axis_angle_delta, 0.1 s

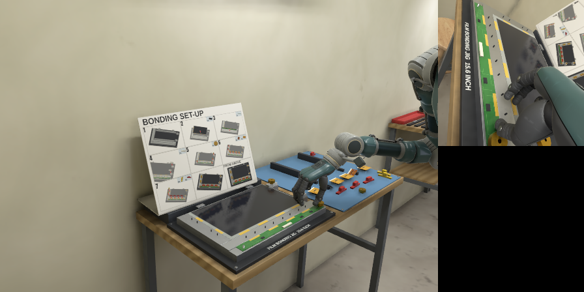R 350 -232 53, 13 3 -99, 98 15 14, 32, tips 20 26 124, 24 74 125, 6 74 126, -10 40 66, -21 39 60. Base. Camera 694 796 565, -5 -95 -30, -100 5 1

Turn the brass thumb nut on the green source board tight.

position: -0.8 -1.2 -0.2; rotation: -0.70 0.24 0.68 0.4; gripper: 3.7; thumb: -1.0 -0.5 0.1; index: 0.0 0.0 0.0; middle: 0.0 -0.1 0.0; ring: 0.0 0.1 0.0; little: 0.0 0.0 -0.1
